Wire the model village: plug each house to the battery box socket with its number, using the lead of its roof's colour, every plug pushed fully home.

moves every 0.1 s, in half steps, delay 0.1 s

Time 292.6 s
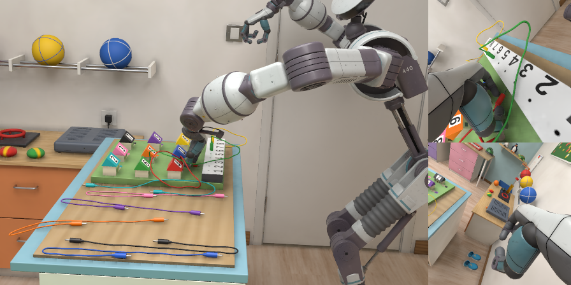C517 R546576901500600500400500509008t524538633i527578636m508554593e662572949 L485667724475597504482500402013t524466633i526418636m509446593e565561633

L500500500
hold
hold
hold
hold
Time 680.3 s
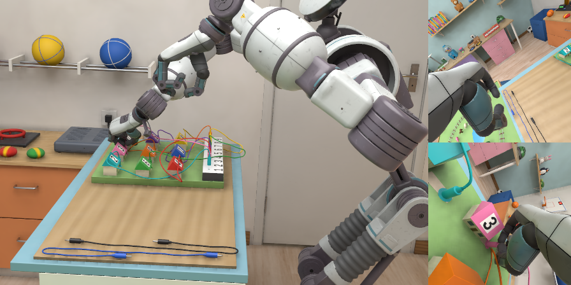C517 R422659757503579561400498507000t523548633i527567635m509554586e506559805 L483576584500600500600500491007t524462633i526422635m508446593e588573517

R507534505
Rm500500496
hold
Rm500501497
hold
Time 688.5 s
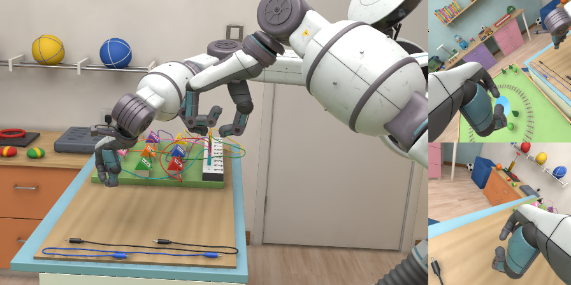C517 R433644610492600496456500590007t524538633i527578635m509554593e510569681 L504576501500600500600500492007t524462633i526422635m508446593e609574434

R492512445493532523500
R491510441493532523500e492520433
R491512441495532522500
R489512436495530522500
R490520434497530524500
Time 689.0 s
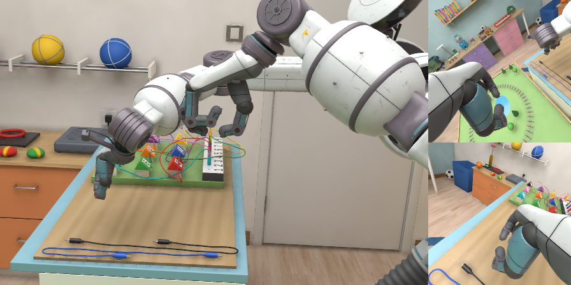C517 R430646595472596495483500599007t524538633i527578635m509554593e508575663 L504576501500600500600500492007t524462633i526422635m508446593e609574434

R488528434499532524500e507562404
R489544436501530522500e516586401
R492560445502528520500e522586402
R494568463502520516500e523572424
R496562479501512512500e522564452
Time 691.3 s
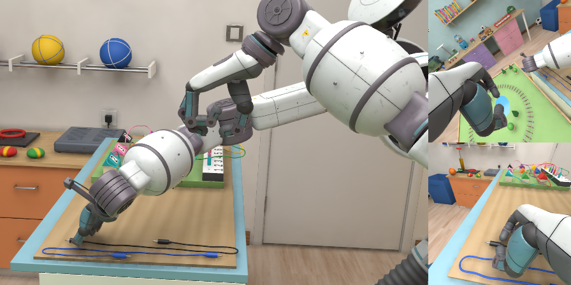C517 R420671583453588506512500599005t524540633i527577635m508554593e516602635 L504576501500600500600500492007t524462633i526422635m508446593e609574434

R491524507t500499500i500500501m500500501e509522493
R498518504t500499501e507526495
R500512502
Rt499499502i500499501
Rt499503502i500496501
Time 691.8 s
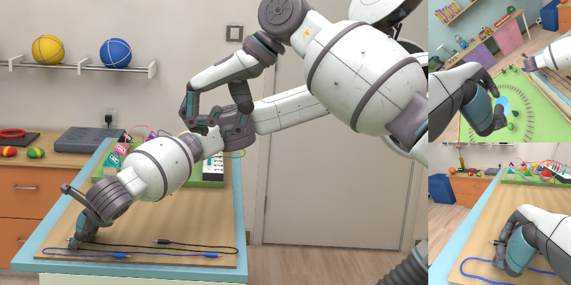C517 R419674584452587506512500599002t525543632i527575635m508554593e517606634 L505576501500600500600500492007t524462633i526422635m508446593e609574434

Rt499503501
Ri500495500
Rt499499500i500499499
Rt499502499i500498498m500500498
Ri500497498m500499496
hold
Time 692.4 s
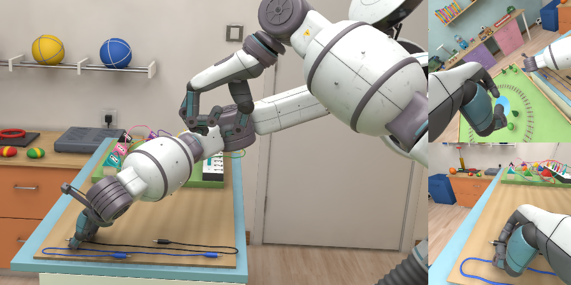C517 R419674584452587506512500599000t526543632i527573635m508554592e517606634 L504576501500600500600500492007t524462633i526422635m508446593e609574434

Rm500500496
Rm501500496
hold
Ri500498500m500500496
hold
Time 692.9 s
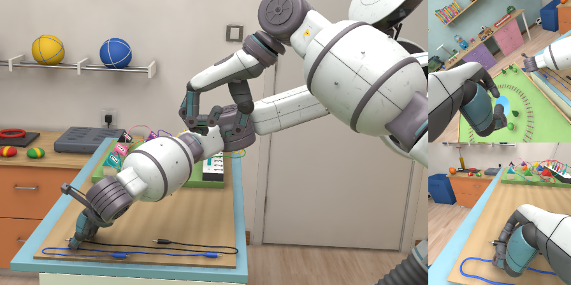C517 R419674584452587506512500599000t526544632i527572634m509553586e517606634 L504576501500600500600500492007t524462633i526422635m508446593e609574434

Rm500500497
R500508500t499504499i501496499m500501497
R500500500t499506498i501494498
R500490502m500501498
R500478504t500507497i501494497m500501498
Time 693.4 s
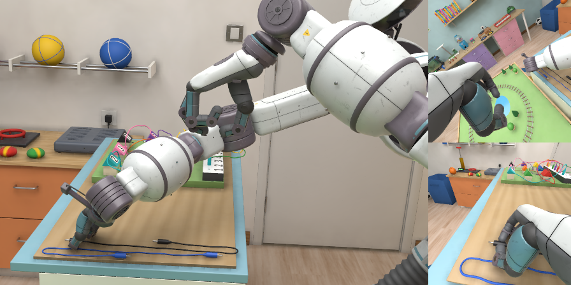C517 R419674584452587506512500599000t525544632i527571635m509555581e517605635 L504576501500600500600500492007t524462633i526422635m508446593e609574434

R503458508t501505498i501496498m500501498
R508444517500498498500t500503499i500498499
R514432532498492496500e477466576
R520428553499488492500i500497499
R529434576499482488500t501504498i501496498
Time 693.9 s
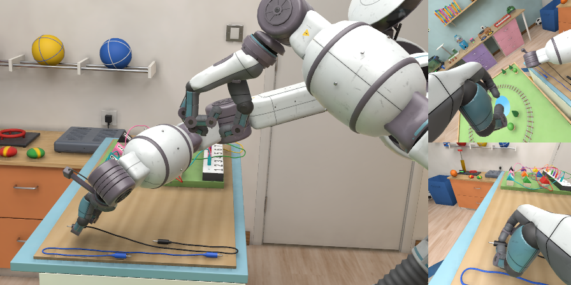C517 R421662589453588504509500600000t524544633i527572635m509556579e513599650 L504576501500600500600500492007t524462633i526422635m508446593e609574434

R537448593500478484500t501505498i501495498e493474646
R542464606500476484500t501506498i501494498e502476653
R544472610500474482500t501507497i501494497e513476650
R546480610502472480500i501493497e523476646
R546478610505470478500t501508497m500500499e530472638
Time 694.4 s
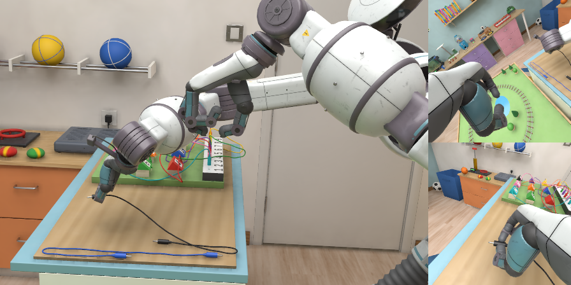C517 R431651613464593496489500599000t525545633i527571635m509556579e514593687 L504576501500600500600500492007t524462633i526422635m508446593e609574434

R546480610505468478500e537470633
R546480610505466478500e543468630
R544480610507466479500e548464622
R544478608509466479500e551464613
R542480604509466479500e554464603
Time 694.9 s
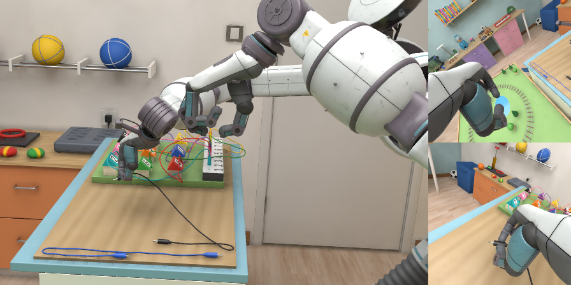C517 R443646640482598493461499592000t525545633i527571635m509556578e525585718 L504576501500600500600500492007t524462633i526422635m508446593e609574434

R541480599510466479500e557464595
R539482597510466479500e560466590
R539484597512466481500e563470584
R539486597512466483500e565470580
R539486597514466484500e568472574
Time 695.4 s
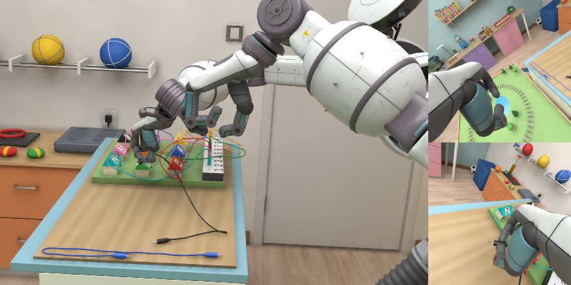C517 R454641665500600500435500576000t525545633i527571635m509556578e540576740 L504576501500600500600500492007t524462633i526422635m508446593e610574434

R541488597516466484500e570476571
R541490595516466486500e573476567
R541494595516466486500e577478565
R539492597518466488500e579480562
R541494599517466490500e584484558
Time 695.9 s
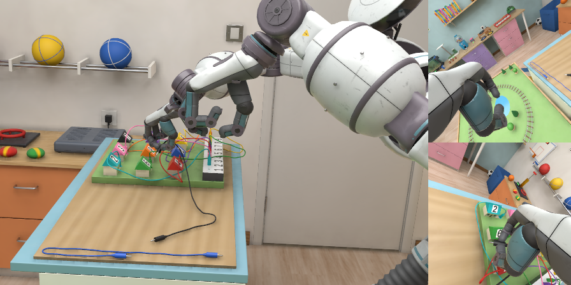C517 R465639690510598516415500553000t525545633i527571635m509556578e559571757 L504576501500600500600500492007t524462633i526422635m508446593e610574434

R543496600517466490500e586488554
R543496602519466492500e594492553
R544498604519466492500e599498550
R546502606519466494500e605498547
R548504608519468496500e612500543
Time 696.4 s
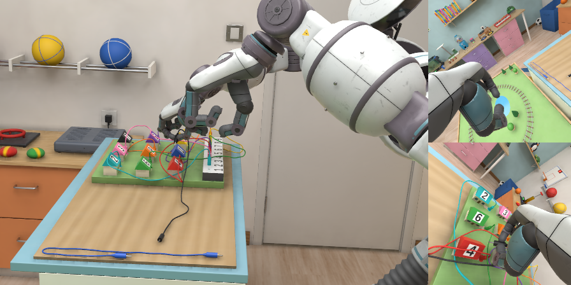C517 R476638717510593535403500526000t525545633i527571635m509556578e583569771 L504576501500600500600500492007t524462633i526422635m508446593e610574434

R546498608518470498500e618500540
R546498606518470498500
R546500606516472498500
R546502608516474500500
R548500608514476502500
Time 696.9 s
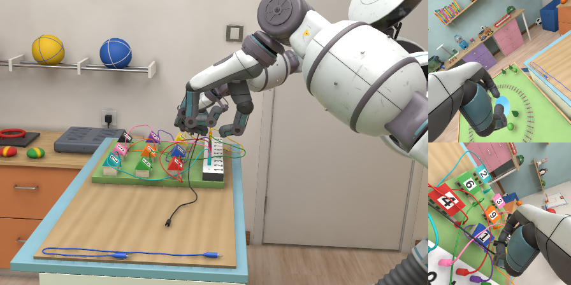C517 R487637745500586551400500500000t525545633i527571635m509556578e613570778 L504576501500600500600500492007t524462633i526422635m508446593e610574434

R548500606514478502500
R545506600510484501500
R538520589506490501500
R528534570e555506496
R519546544502498500500t500507497e530508498
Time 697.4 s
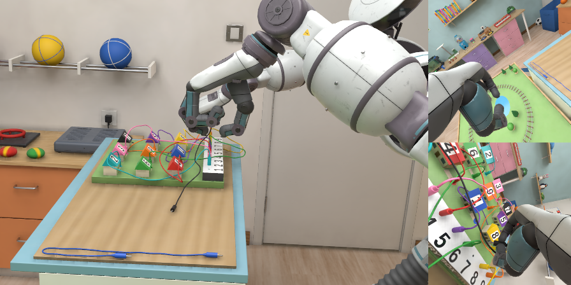C517 R497640770492581558401500485000t525545633i527571635m509556578e635571779 L504576501500600500600500492007t524462633i526422635m508446593e610574434

R509550525t500506497
R503540510t500503498i501496498
R502528502t500503499m500500501
hold
R500504500m500500502
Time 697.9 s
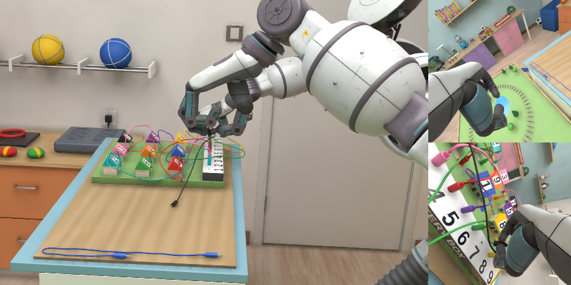C517 R499649775491581558401500485000t524544633i527571635m509556579e635572779 L504576501500600500600500492007t524462633i526422635m508446593e609574434

hold
hold
R502510496
R505518495
R502522496
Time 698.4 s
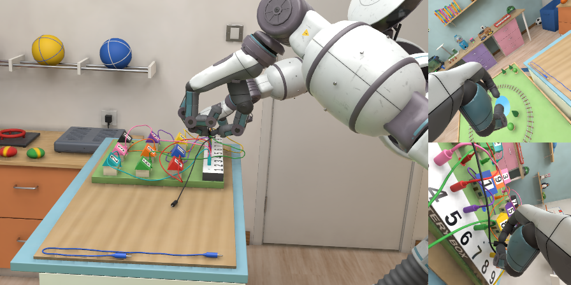C517 R500651774491581558401500485000t524544633i527571635m509556580e635572779 L504576501500600500600500492007t524462633i526422635m508446593e609574434

R498516504
R493512507
R493510507
R496508504
R500506500
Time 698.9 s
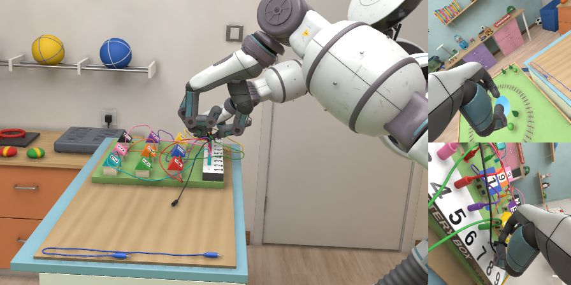C517 R499654775491581558401500485000t524544633i527571635m509556580e633572779 L504576501500600500600500492007t524462633i526422635m508446593e609574434

R502504496
R505502493
R505500491t501504498
R505500491t501505498i500495498
R505500491i501494498m500500499
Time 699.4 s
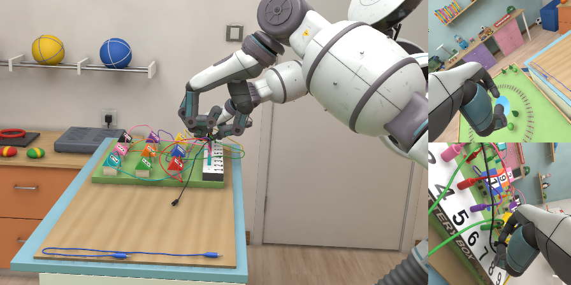C517 R500654774491581558401500485000t523545633i527571635m509556580e634572779 L504576501500600500600500492007t524462633i526422635m508446593e609574434

R505500489t501506497i501494497
R506500487t502507497i502493496
R506500487t502508497i502492496m500500499
hold
hold
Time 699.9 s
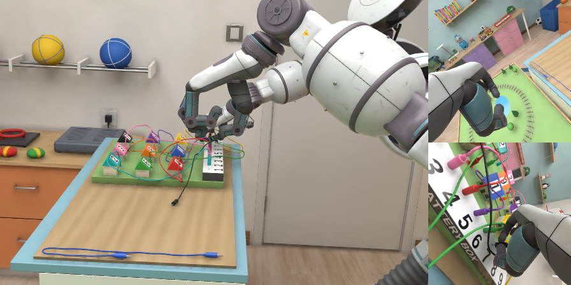C517 R501654771491581558401500485000t524545633i528572636m509556579e634572779 L504576501500600500600500492007t524462633i526422635m508446593e609574434

R502502500i501491495
hold
hold
hold
hold
